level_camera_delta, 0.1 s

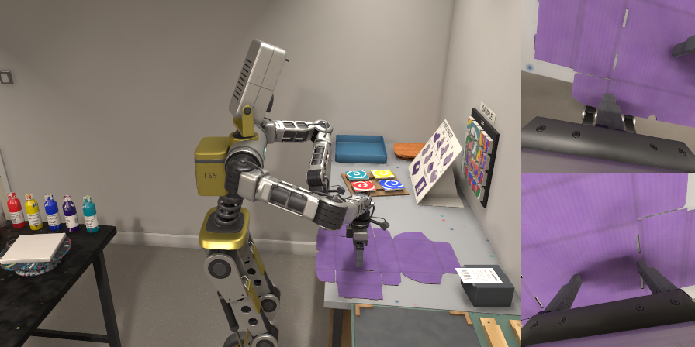R 316 937 1405, 0 100 -2, -12 -2 -99, 100. L 223 918 1578, 20 98 -2, -13 0 -99, 0. Base. Camera 961, -1 40 92, 100 3 0

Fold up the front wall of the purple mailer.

R499513502501500500500 L459514479499499491501 B500500500
